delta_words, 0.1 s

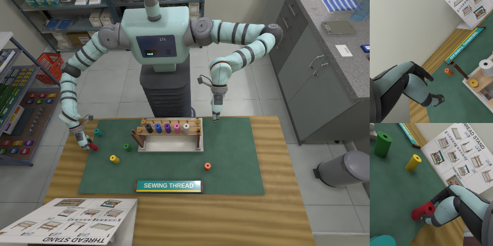R -568 856 332, 0 100 0, 25 0 -97, 12, tips 13 21 104, 13 56 105, 6 36 60. L 97 646 383, 0 100 0, 1 0 100, 25, tips 13 -13 104, 12 -66 105, 5 -36 62. Base. Camera 913, -5 88 48, 100 5 0

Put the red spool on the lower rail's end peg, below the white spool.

R up 1 away 1 close 12t502520493i503480493m500500498 L right 0 open 1t500500500i500501500m500500500 B500500500
